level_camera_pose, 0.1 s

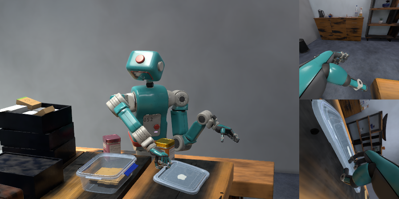R 40 657 1680, 4 93 -36, 93 -16 -32, 6, tips 10 22 71, 11 45 73, 4 30 41, -7 28 37, -14 28 33. L 352 629 1960, 19 63 -75, -97 -1 -25, 63, tips 10 8 81, 14 -69 82, 3 -70 83, -8 -70 80, -19 -69 68. Camera 706, 0 22 98, 100 2 0
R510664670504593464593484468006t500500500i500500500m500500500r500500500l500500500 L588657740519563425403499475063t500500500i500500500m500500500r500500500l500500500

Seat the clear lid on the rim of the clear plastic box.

R510655670511592462593477471000t502510497i501489495
